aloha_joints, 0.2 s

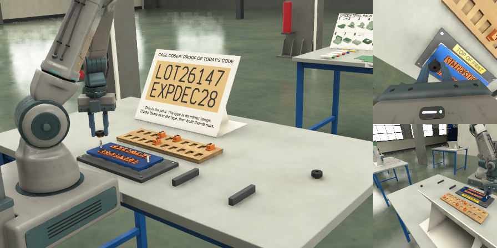R joints 28 27 62 134 -39 39 -155, 375 149 84, -1 1 -100, 61 -79 -1, 29. Torso joints 540. Base. Camera -599 -918 535, 77 57 -29, 59 -81 -5
[0.492, 0.480, 1.079, 2.333, -0.677, 0.686, -2.703, 0.26, 0.540, 0.000, 0.000, 0.000]

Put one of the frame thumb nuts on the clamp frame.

[0.455, 0.498, 1.037, 2.341, -0.717, 0.660, -2.668, 0.17, 0.540, 0.000, 0.000, 0.000]
